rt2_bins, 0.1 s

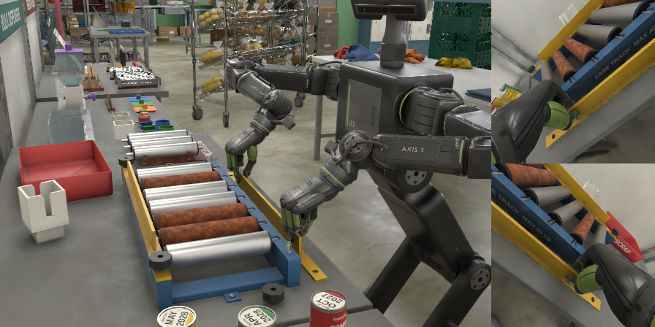R 413 -82 971, 7 1 -100, 99 11 7, 0, tips 16 37 123, 17 52 126, 6 45 63, -10 43 56, -22 42 51. L 419 288 973, 8 -1 -100, -98 15 -8, 0, tips 15 -38 123, 16 -53 126, 6 -45 63, -10 -43 56, -22 -42 51. Base. Camera 834 1159 1457, -31 -89 -32, -94 33 0

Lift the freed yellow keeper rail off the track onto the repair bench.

0 128 128 128 128 128 128 254 126 112 135 125 146 138 128 128 128 128 128 128 128 128 128 128 128 128 128 128 128 254 126 144 135 124 110 138 128 128 128 128 128 128 128 128 128 128 128 128
